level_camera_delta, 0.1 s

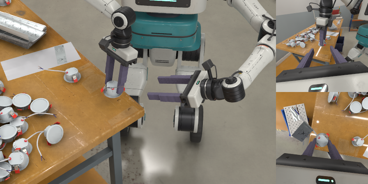R -89 1061 1130, -15 98 -14, -68 0 74, 50. L 55 1004 1056, -85 35 40, 42 0 91, 72. Camera 1166, 0 70 72, 100 1 0

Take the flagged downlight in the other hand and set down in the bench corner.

R500500500500500500494 L492503504501500501497
